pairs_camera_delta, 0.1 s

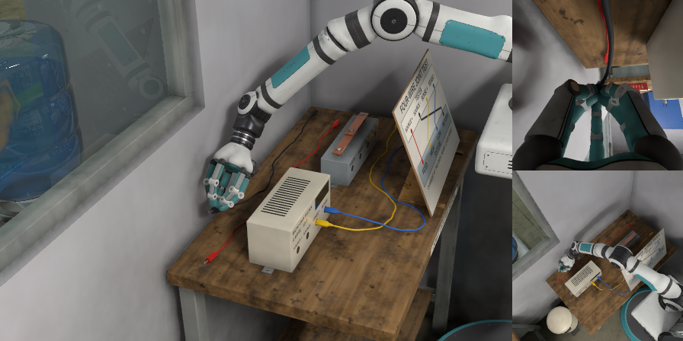R -94 78 1744, -37 91 -17, 13 -13 -98, 3, tips 0 -13 146, 14 2 146, 3 5 143, -8 7 145, -4 -3 142. Base. Camera 1069, -5 -86 -51

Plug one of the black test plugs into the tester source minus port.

position x=+21 y=-31 z=-23 rotation rx=+0.4 ry=-0.5 rz=+0.7 grip=+2 thumb thumb_x=+0 thumb_y=+17 thumb_z=-11 index index_x=-27 index_y=+2 index_z=-19 middle middle_x=-11 middle_y=-16 middle_z=-15 ring ring_x=+15 ring_y=-17 ring_z=-16 little little_x=+17 little_y=+8 little_z=-13 | base forward=+0 left=+0 turn_left=+0.0
